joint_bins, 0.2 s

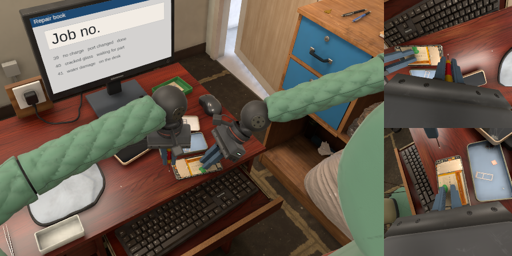R joints 80 64 -113 121 90 -26 -31, 607 -194 21, 15 66 -74, 97 -22 0, 13. L joints 67 22 -84 109 69 -94 56, 632 -84 76, 0 0 -100, 48 87 0, 13. Torso joints 662. Base. Camera 95 211 824, 58 -40 -71, -53 -85 4

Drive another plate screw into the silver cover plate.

128 128 128 128 128 128 128 31 119 121 137 124 121 120 209 0 128 128 128 128
